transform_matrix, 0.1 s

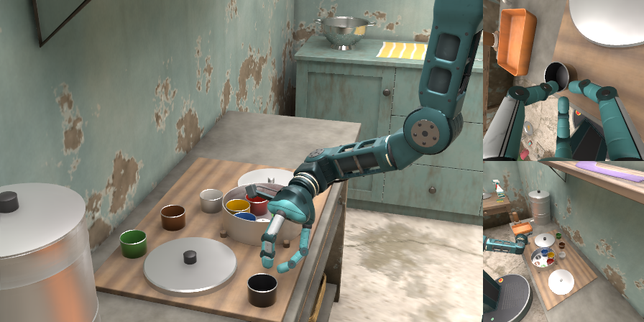R 316 207 78, -2 64 -77, 2 -77 -64, 19, tips 0 -18 152, 16 9 152, -16 9 152. Base. Camera -213 1035 758, 53 -73 -42, -81 -59 -1
matrix: 1.000 0.019 -0.021 0.316 0.028 -0.769 0.639 0.207 -0.004 -0.639 -0.769 0.078; gripper: 0.019; thumb: 0.000 -0.018 0.152; index: 0.016 0.009 0.152; middle: -0.016 0.009 0.152
base: 0.000 0.000 0.000

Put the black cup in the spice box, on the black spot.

matrix: 1.000 0.020 -0.020 0.314 0.029 -0.763 0.646 0.214 -0.002 -0.646 -0.763 0.059; gripper: 0.026; thumb: 0.000 -0.020 0.152; index: 0.019 0.011 0.152; middle: -0.019 0.011 0.152
